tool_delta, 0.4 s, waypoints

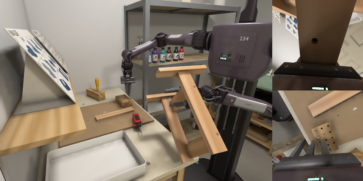R -66 444 1141, 0 100 -1, -99 0 -13, 20. L 148 277 626, -95 -4 -32, 23 61 -76, 59. Base. Camera 574, 0 36 93, 100 1 0

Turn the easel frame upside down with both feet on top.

R500499500500500500500 L502494500496502449490 B500500500
